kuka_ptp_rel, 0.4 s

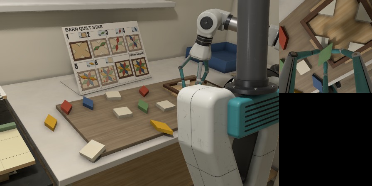R joints 120 75 -97 103 -87 91 1, 549 -375 852, 12 0 -99, -88 -45 -11, 45, tips 0 -28 200, 25 15 200, -25 15 199. Torso joints 178. Base. Camera -221 446 1316, 74 -53 -41, -56 -83 7

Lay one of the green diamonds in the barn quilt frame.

PTP_REL {A1 -1.22, A2 1.39, A3 -0.11, A4 -3.61, A5 -1.08, A6 -2.04, A7 -3.32}
GRIP(30.3)
